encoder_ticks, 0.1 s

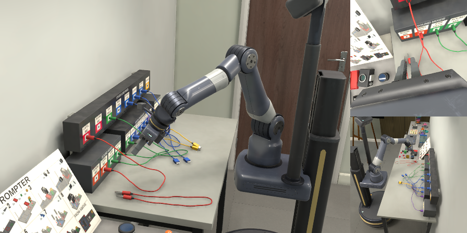R joints -53 39 67 -32 54 63, 506 424 177, 58 4 -82, 8 -100 1, 13. Torso joints 422. Base. Camera 92 1609 758, 21 -92 -34, -97 -24 3
1450,2491,2807,1678,2661,2762,13,422,0,0,2048

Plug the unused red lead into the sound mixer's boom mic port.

1449,2545,2824,1657,2598,2798,13,422,0,0,2048
